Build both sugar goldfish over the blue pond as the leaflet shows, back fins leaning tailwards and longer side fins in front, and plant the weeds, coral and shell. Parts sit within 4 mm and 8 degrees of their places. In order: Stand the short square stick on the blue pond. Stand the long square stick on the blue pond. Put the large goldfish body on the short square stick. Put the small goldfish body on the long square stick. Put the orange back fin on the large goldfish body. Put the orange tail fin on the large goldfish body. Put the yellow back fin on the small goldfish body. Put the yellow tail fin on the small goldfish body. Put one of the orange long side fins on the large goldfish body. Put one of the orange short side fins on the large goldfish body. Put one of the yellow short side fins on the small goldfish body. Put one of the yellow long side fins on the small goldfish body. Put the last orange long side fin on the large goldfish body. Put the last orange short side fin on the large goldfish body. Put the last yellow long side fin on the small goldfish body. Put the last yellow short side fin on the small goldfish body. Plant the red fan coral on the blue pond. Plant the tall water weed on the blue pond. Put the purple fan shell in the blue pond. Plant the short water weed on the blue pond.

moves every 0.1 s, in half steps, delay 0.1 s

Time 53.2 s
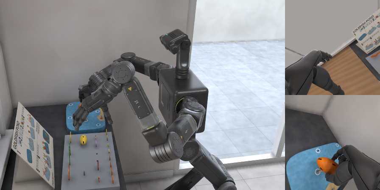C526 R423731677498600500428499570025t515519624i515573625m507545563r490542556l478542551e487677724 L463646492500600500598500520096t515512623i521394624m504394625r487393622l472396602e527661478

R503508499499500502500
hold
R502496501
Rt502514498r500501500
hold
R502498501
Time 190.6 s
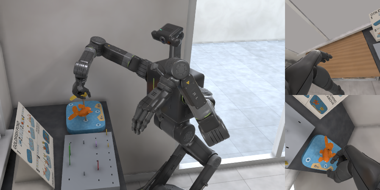C526 R434707652541579546409539515009t515530624i515564625m506543574r490541566l479539560e440646704 L511646493500600500582500557096t515512623i521394624m504394625r487393622l472396602e575661506

R591568447518474538500e482466364
R577588455518474538500e480496345
R567598460515474535500e486526332
R561604466515476535500e497548321
R557606469514478532500e520552310
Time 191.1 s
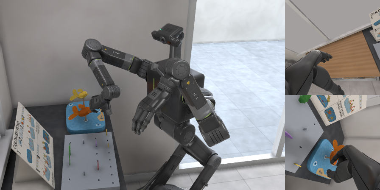C526 R450725642508578562401511499009t515530624i515564625m506543574r490541566l479539560e436643676 L511647493500600500582500557096t515512623i521394624m504394625r487393622l472396602e575662506

R552602473514478532500e537566316
R543594479512480527500
R530574492508486520500e524588413
R516552503e507570467
R504526508e500538494
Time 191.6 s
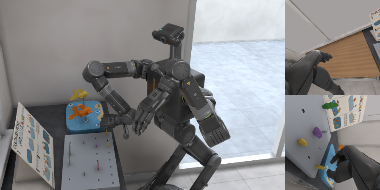C526 R459747637481570569402489484009t515530624i515564625m506543574r490541566l479539560e443663638 L511647492500600501582500557096t515512623i521394624m504394625r487393622l472396602e575661506

Re500512500
R499500502
hold
hold
hold
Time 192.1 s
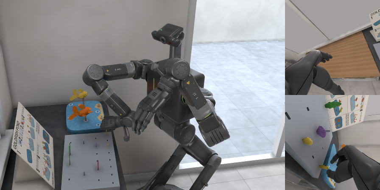C526 R459749638481570569402489484009t515530624i515564625m506543574r490541566l479539560e443665638 L511647493500600500582500557096t515512623i521394624m504394625r487393622l472396602e575662506

hold
R498500506
hold
hold
hold
R499514508499500502500t500502500i500498500
